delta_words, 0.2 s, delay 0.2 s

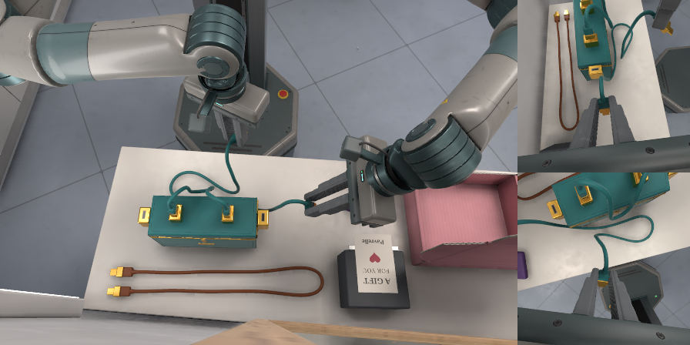R -48 604 325, 3 100 3, -88 1 48, 19. L 97 619 191, -48 88 1, 2 0 100, 19. Camera 1594, 0 93 38, 100 1 0

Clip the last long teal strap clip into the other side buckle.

R left 58 up 24 near 23 tipnear 8 ccw 18 tipleft 3 close 19 L left 19 up 14 near 2 tipleft 5 close 19
